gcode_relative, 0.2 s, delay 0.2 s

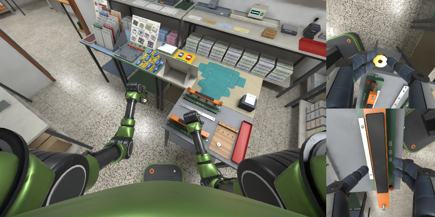R 447 -195 130, -1 0 -100, -86 50 1, 47, tips 0 -32 145, 12 31 147, -12 32 147. L 626 154 183, 0 0 -100, 93 -36 0, 18, tips 0 20 145, 12 -15 146, -12 -17 146. Base. Camera 100 0 962, 50 0 -87, 1 -100 0

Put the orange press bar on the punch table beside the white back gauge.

T1 G91 G1 X0.1 Y0.2 Z-1.2 A0.0 B0.0 C0.0 S47.0
T2 G91 G1 X0.4 Y0.0 Z-0.2 A0.0 B0.0 C0.0 S2.9
